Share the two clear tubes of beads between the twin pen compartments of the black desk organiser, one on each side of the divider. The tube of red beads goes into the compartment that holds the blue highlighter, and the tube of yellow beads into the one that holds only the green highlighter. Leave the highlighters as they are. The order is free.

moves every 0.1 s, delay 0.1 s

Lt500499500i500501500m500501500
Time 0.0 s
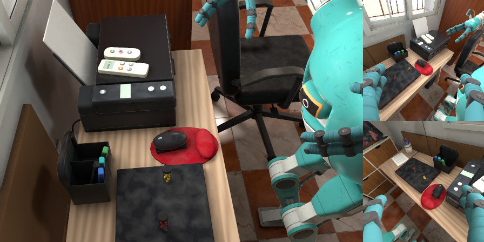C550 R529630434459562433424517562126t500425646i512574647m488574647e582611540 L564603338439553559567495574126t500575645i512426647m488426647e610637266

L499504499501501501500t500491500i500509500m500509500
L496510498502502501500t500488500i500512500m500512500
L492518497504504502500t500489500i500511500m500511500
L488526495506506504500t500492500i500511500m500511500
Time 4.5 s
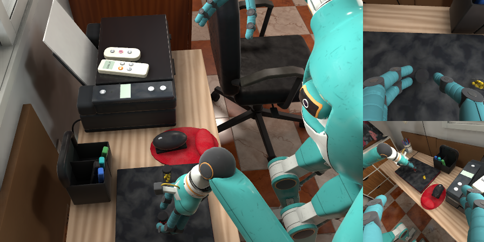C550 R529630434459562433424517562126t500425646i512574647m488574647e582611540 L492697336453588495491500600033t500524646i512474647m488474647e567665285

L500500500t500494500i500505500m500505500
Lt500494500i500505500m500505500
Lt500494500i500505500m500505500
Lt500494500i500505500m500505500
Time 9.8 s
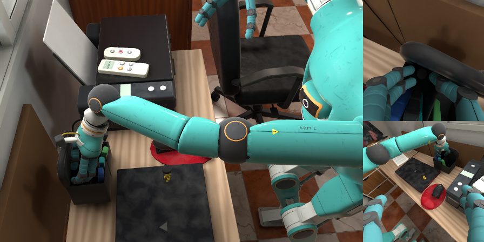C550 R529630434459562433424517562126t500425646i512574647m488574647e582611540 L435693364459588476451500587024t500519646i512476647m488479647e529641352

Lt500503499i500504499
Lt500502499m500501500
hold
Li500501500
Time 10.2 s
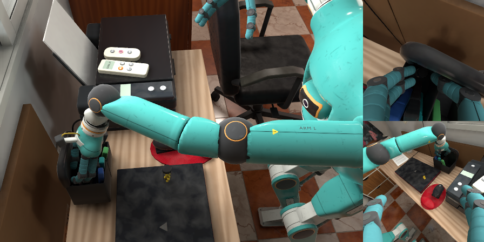C550 R529630434459562433424517562126t500425646i512574647m488574647e582611540 L435693364459588476451500587025t500521645i512479647m488479647e529641352

hold
Lt500501500
hold
hold
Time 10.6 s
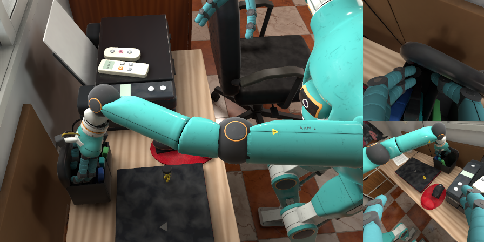C550 R529630434459562433424517562126t500425646i512574647m488574647e582611540 L435693364459588476451500587025t500521645i512479647m488479647e529641352

L501492500t500510500i500492500m500492500
L504482501t500521500i500483500m500483500
L511470501
L519463501500501500500t500510500
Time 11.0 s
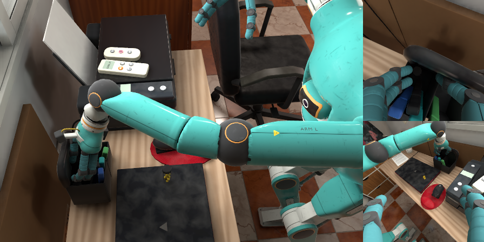C550 R529630434459562433424517562126t500425646i512574647m488574647e582611540 L436688364459588477451500587048t500534646i512470647m488470647e529639350

L529466501501504499500t500502500
L536474502501507498500t500499500m500498500e506498457
L543484501500510498500
L550494502500512497500
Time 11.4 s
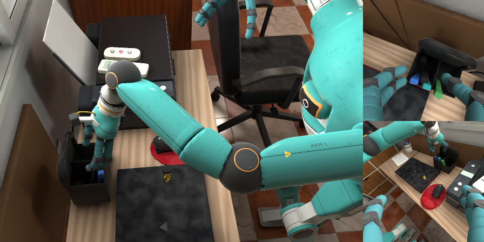C550 R529630434459562433424517562126t500425646i512574647m488574647e582611540 L449675365457588480458500591060t500540645i512463647m488463647e530636333

L555500502501513497500
L556502503501514497500
L556504503501515498500
L555505503500515498500
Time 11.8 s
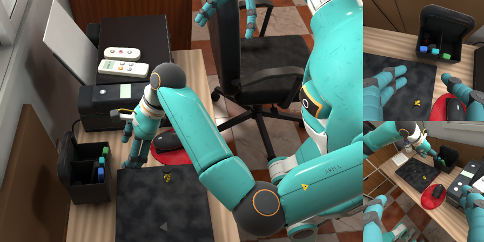C550 R529630434459562433424517562126t500425646i512574647m488574647e582611540 L472674367456589490477500597060t500540645i512463647m488463647e536639315

L551508503500513498500
L545512503501511498500
L535517502501509498500
L523521502501508499500
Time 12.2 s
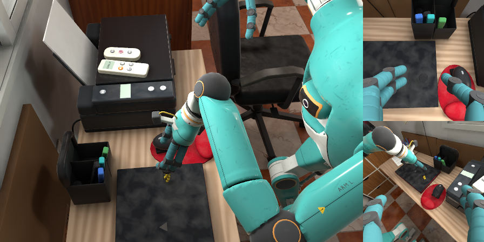C550 R529630434459562433424517562126t500425646i512574647m488574647e582611540 L493678369456590498495500600060t500540645i512463647m488463647e543642303

L512521502500506499500
L504516501500503499500
L501510501
L500504500500501500500
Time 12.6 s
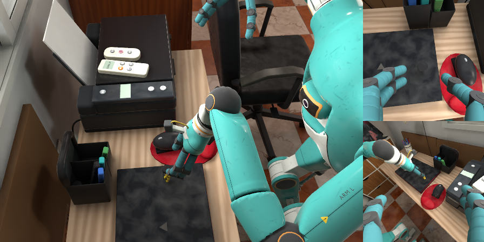C550 R529630434459562433424517562126t500425646i512574647m488574647e582611540 L497686369456590501502500600060t500540645i512463647m488463647e546646299

hold
hold
L499501500t500499500i500501500m500501500
L497504500t500495500i500505500m500505500
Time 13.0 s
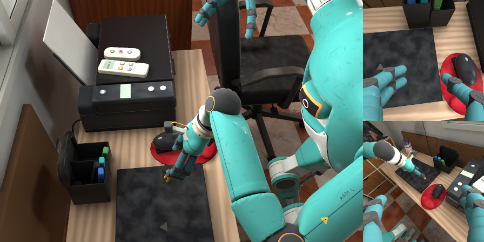C550 R529630434459562433424517562126t500425646i512574647m488574647e582611540 L497687369456590501503500600060t500540645i512463647m488463647e546646299

L495508500
L493513501t500495500i500505500m500505500
L492517501t500495500i500505500m500505500
L493516500t500495500i500505500m500505500
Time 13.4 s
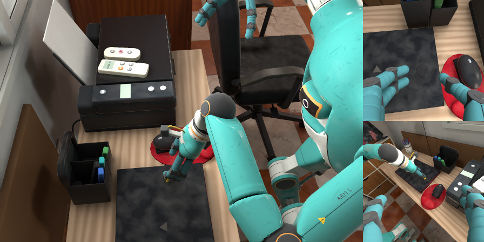C550 R529630434459562433424517562126t500425646i512574647m488574647e582611540 L495691369456590501503500600050t500535645i512467647m488467647e546648300

L495514500t500495500i500505500m500506500
L497511500t500495500i500505500m500506500
L498507500t500495500i500505500m500506500
L498504500t500495500i500505500m500506500
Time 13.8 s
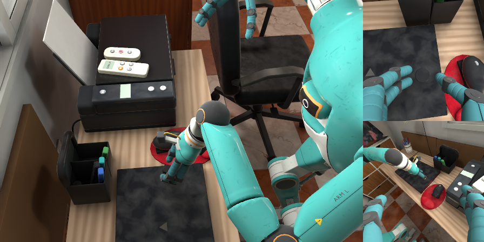C550 R529630434459562433424517562126t500425646i512574647m488574647e582611540 L493697369456590501503500600038t500529646i512473647m488474647e546651300

Lt500495500i500505500m500506500
Lt500495500i500505500m500506500
Lt500495500i500505500m500506500
Lt500495500i500505500m500506500
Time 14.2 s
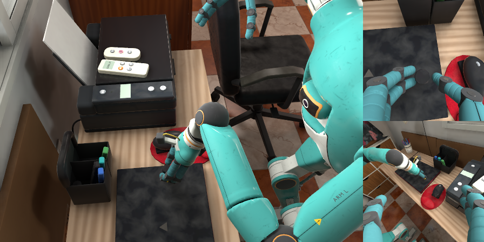C550 R529630434459562433424517562126t500425646i512574647m488574647e582611540 L493697369456590501503500600026t500523645i512479647m488481647e546652301

Lt500495500i500505500m500506500
Lt500495500i500505500m500506500
Lt500499499i500501499m500502499
Lt500495498i500504499m500504498
Lt500490496i500507497m500507496
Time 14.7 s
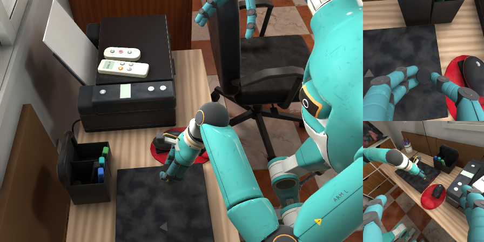C550 R529630434459562433424517562126t500425646i512574647m488574647e582611540 L493697369456590501503500600019t500520646i512482647m488485648e546652301

L500499500t500488496i500508497m500509497
L499494501i500508497m500508497
L498488502
L494480503i500509497
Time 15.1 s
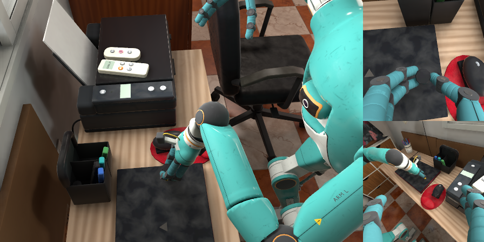C550 R529630434459562433424517562126t500425646i512574647m488574647e582611540 L492696369456590501503500600017t500518645i512483646m488486646e546652301

L490473505500501500500
L483468510500503500500
L476466513500505500500
L470468517500506500500
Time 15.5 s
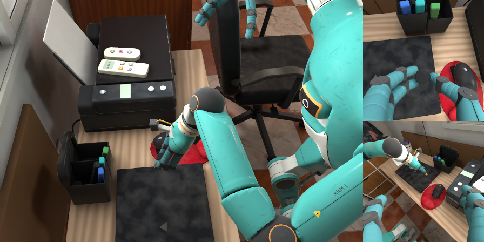C550 R529630434459562433424517562126t500425646i512574647m488574647e582611540 L488685372456590502505500600016t500518645i512483646m488487646e543646304

L467473519500507500500
L468478519500507501500
L471484516500505501500
L475489514500504501500
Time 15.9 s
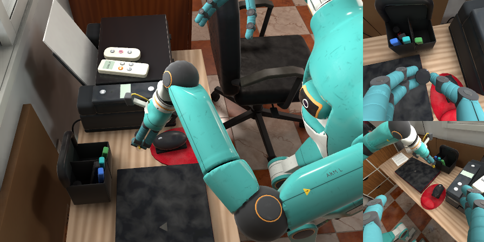C550 R529630434459562433424517562126t500425646i512574647m488574647e582611540 L475673380457590507515499599016t500518645i512483646m488487646e536639314

L480492512500503501500
L485495509500502501500
L490496506500502500500
L495499503500501500500
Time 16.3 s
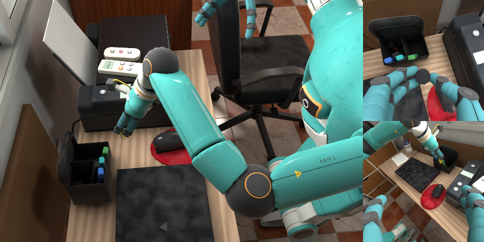C550 R529630434459562433424517562126t500425646i512574647m488574647e582611540 L465669385457590509519500598016t500518645i512483646m488487646e533636322

hold
L500500500
hold
L499500500
L495500500t500492497i500508497m500505498
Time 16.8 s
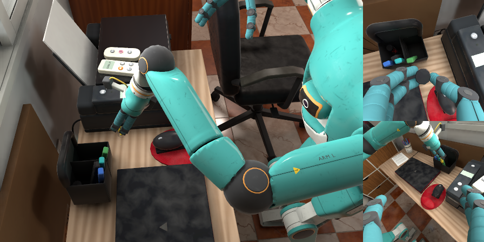C550 R529630434459562433424517562126t500425646i512574647m488574647e582611540 L464669385457590509520500598016t500518645i512483646m488487646e533636324

L489500501t500493498i500507498m500504499
L480502502499500499500
L472505502t500494498m500503499
L467511502499500498500
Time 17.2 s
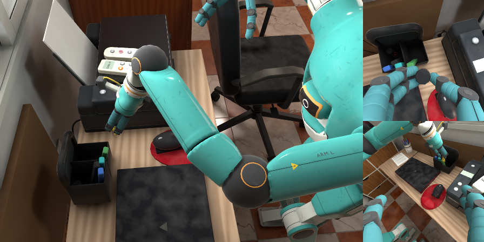C550 R529630434459562433424517562126t500425646i512574647m488574647e582611540 L459670386458590509520500598016t500518645i512483647m488486646e532635327

L466517502498500498500i500506498
L470524501498500499500m500503499
L475528501499500499500
L483529500
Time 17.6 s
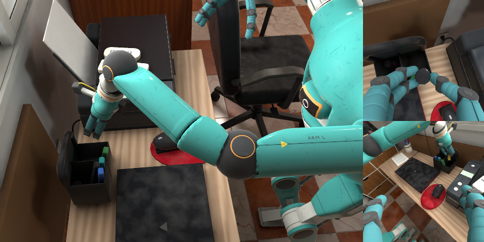C550 R529630434459562433424517562126t500425646i512574647m488574647e582611540 L446677386461592507520501598016t500518645i512483647m488486646e529635341

L489527500
L493523499
L495518500
L496515500
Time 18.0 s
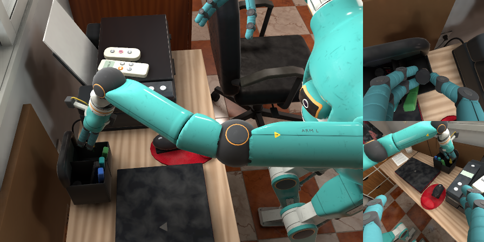C550 R529630434459562433424517562126t500425646i512574647m488574647e582611540 L440689386462592507520501598016t500518645i512483647m488486646e529639349

L497514500
L498512500
L498510500t500495498
L498505500
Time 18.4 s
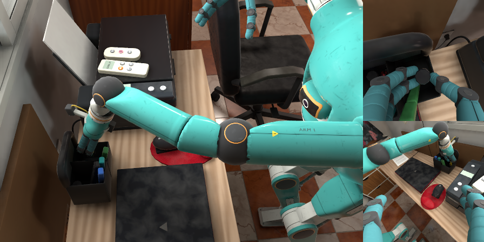C550 R529630434459562433424517562126t500425646i512574647m488574647e582611540 L439695386462592506520502598016t500518645i512483647m488486646e529642352

hold
Lt500494498
hold
Lt500496499i500505499m500502500
Lt500499500i500502500m500501500
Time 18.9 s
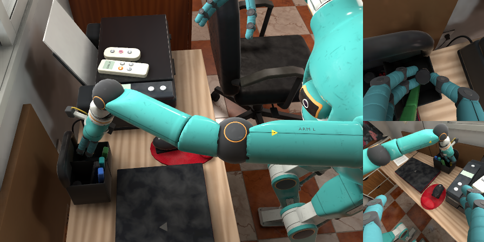C550 R529630434459562433424517562126t500425646i512574647m488574647e582611540 L438696386462592506520502598016t500518645i512483647m488486646e529642353

Lt500501500i500499500m500499500
Lt500502500i500498500m500498500
Lt500503500i500497500m500497500
hold
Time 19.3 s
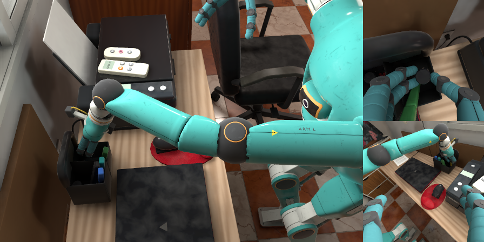C550 R529630434459562433424517562126t500425646i512574647m488574647e582611540 L438696386462592506520502598019t500520646i512481647m488485647e529642353

hold
Lt500500499m500496500
hold
hold
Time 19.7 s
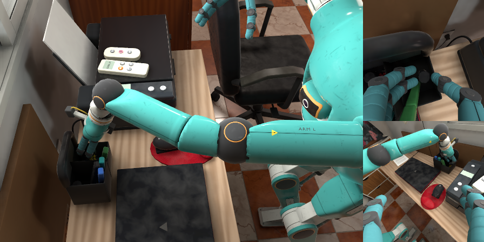C550 R529630434459562433424517562126t500425646i512574647m488574647e582611540 L438696386462592506520502598024t500522646i512479647m488483647e529642353

Lt500500501
Lt500500501
hold
hold
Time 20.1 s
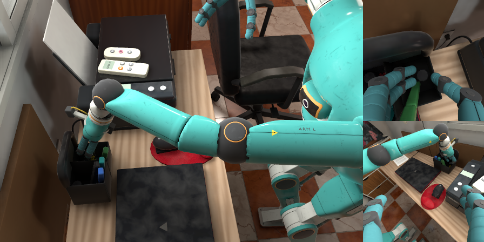C550 R529630434459562433424517562126t500425646i512574647m488574647e582611540 L438696386462592506520502598025t500522646i512479647m488480647e529642353

hold
L502493500t500503500i500497500m500496500
L504483500t500512500i500489500m500488500
L506471500t500520500i500481500m500480500
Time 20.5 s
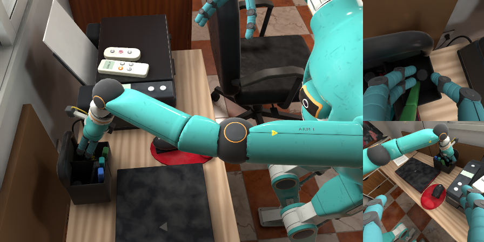C550 R529630434459562433424517562126t500425646i512574647m488574647e582611540 L439695386462592506520502598026t500522646i512479647m488479647e529642352

L510462501t500519500i500481500m500481500
L517457501
L525458502500500501500i500493499
L535467503500501501500e503494467
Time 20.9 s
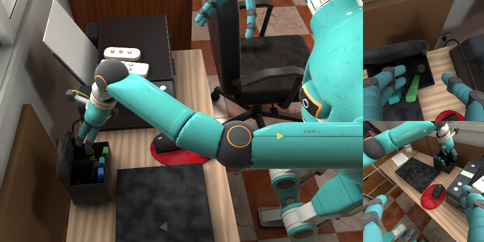C550 R529630434459562433424517562126t500425646i512574647m488574647e582611540 L443679386461592507520502598065t500542646i512460647m488460647e529635344

L541475503e505499468
L542485503501501500500
L539491503501501501500
L533496503
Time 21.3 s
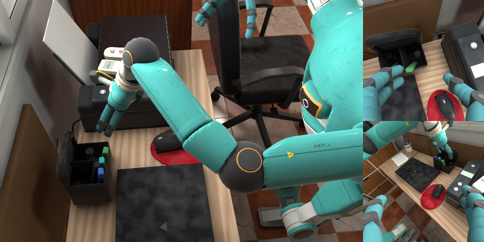C550 R529630434459562433424517562126t500425646i512574647m488574647e582611540 L459667388459591507521502598069t500544646i512457646m488458647e531634330

L527496503
L520498502
L513499501
L506500501
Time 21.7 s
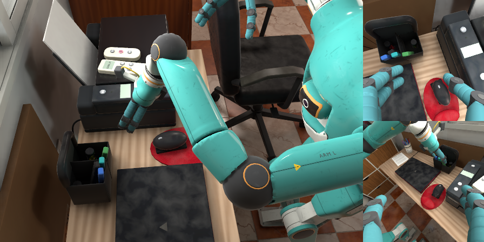C550 R529630434459562433424517562126t500425646i512574647m488574647e582611540 L471665389458590508522502598069t500544646i512457646m488458647e532634324

L502500500
hold
hold
hold
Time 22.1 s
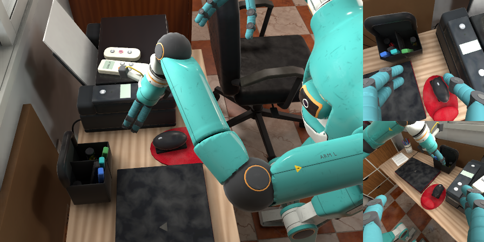C550 R529630434459562433424517562126t500425646i512574647m488574647e582611540 L473665390458591508522501598069t500544646i512457646m488458647e533634324

hold
hold
hold
hold
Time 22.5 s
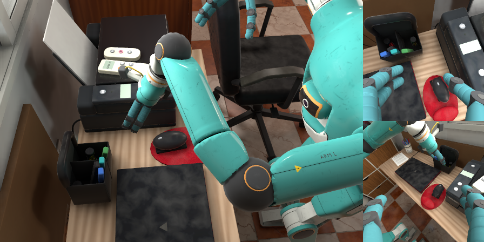C550 R529630434459562433424517562126t500425646i512574647m488574647e582611540 L473665389459591508522501598069t500544646i512457646m488458647e533634324

hold
hold
hold
hold
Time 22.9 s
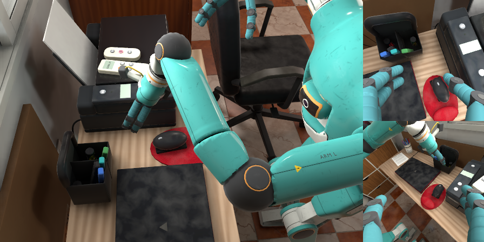C550 R529630434459562433424517562126t500425646i512574647m488574647e582611540 L473665390459591508522501598069t500544646i512457646m488458647e533634324

done
